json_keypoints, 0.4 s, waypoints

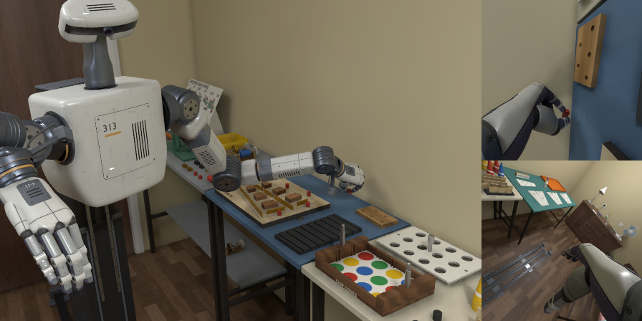R 445 -368 369, 0 0 -100, 100 0 0, 96, tips 15 -12 123, 21 106 124, 4 106 125, -13 107 122, -28 104 102. L 332 759 59, -39 52 -76, -79 -61 -1, 2, tips 15 -34 124, 16 -59 126, 7 -44 67, -10 -42 59, -22 -41 54. Base. Camera 1075 -665 751, -62 71 -34, 76 65 -5
{"right": {"points": [444.6, -368.2, 488.8, 386.6, -368.3, 368.8, 502.6, -368.2, 368.9], "thumb": [14.9, -12.0, 123.1], "index": [21.1, 105.6, 124.2], "middle": [3.9, 106.3, 125.3], "ring": [-12.5, 106.7, 121.6], "little": [-28.1, 104.4, 102.2]}, "left": {"points": [379.6, 696.9, 150.2, 323.7, 752.8, 59.2, 340.9, 766.1, 59.4], "thumb": [15.0, -34.4, 124.3], "index": [15.8, -58.6, 125.5], "middle": [6.6, -43.8, 66.5], "ring": [-10.0, -41.7, 59.2], "little": [-21.6, -40.6, 53.5]}, "base": [0.0, 0.0, 0.000]}

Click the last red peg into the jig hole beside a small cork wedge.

{"right": {"points": [444.5, -368.3, 488.8, 386.5, -368.3, 368.8, 502.5, -368.2, 368.8]}, "left": {"points": [334.7, 725.9, 128.5, 259.3, 749.5, 37.6, 267.8, 767.8, 37.6], "thumb": [15.9, -42.0, 122.2], "index": [16.5, -52.0, 123.7], "middle": [6.6, -44.7, 65.2], "ring": [-10.5, -42.2, 58.2], "little": [-21.6, -41.6, 52.6]}, "base": [-0.2, 0.1, 0.000]}
